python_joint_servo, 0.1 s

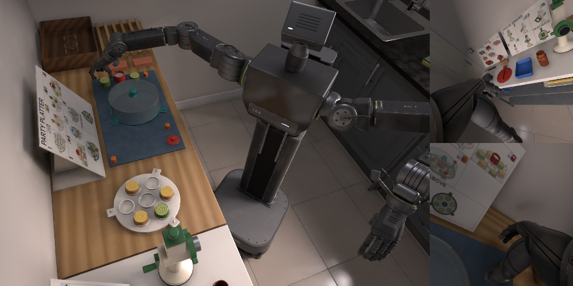R joints 108 120 -109 74 75 -49 15, 208 -783 112, 1 1 -100, 57 -82 0, 60, tips 12 3 105, 20 76 105, 6 75 106, -9 34 55, -18 33 50. L joints 28 115 -19 121 100 -53 26, 417 400 312, 0 0 -100, -100 0 0, 81, tips 13 10 103, 18 -89 104, 3 -90 105, -11 -90 102, -24 -88 86. Torso joints 767. Base. Camera 919 171 1062, -56 -28 -78, -52 85 8
right.servo_j([1.879, 2.087, -1.895, 1.290, 1.305, -0.847, 0.256])
right.gripper.move(0.060)
right.move_thumb(0.012, 0.003, 0.105)
right.move_index(0.020, 0.076, 0.105)
right.move_middle(0.006, 0.075, 0.106)
right.move_ring(-0.009, 0.034, 0.055)
right.move_little(-0.018, 0.033, 0.050)
left.servo_j([0.482, 2.014, -0.328, 2.118, 1.737, -0.930, 0.454])
left.gripper.move(0.081)
left.move_thumb(0.013, 0.010, 0.103)
left.move_index(0.018, -0.089, 0.104)
left.move_middle(0.003, -0.090, 0.105)
left.move_ring(-0.011, -0.090, 0.102)
left.move_little(-0.024, -0.088, 0.086)
torso.move(0.767)
base.move(0.000, 0.000, 0.000)

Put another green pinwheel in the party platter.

right.servo_j([1.920, 2.036, -1.989, 1.071, 1.332, -0.773, 0.258])
right.move_thumb(0.013, 0.003, 0.105)
right.move_index(0.020, 0.075, 0.105)
right.move_little(-0.017, 0.033, 0.049)
left.servo_j([0.480, 2.014, -0.327, 2.118, 1.737, -0.931, 0.455])
